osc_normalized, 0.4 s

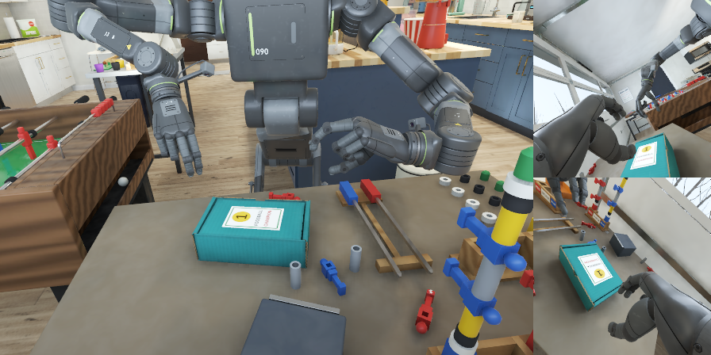R 447 -155 156, 0 6 -100, 89 45 3, 55, tips 15 11 124, 24 81 125, 6 82 125, -9 40 66, -21 39 59. L 477 125 186, -3 -84 -54, -13 53 -83, 55, tips 15 -12 124, 23 -81 126, 6 -82 125, -10 -40 66, -21 -39 59. Base. Camera 1033 92 450, -87 -13 -48, -12 99 -5

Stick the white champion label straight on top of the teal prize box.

done
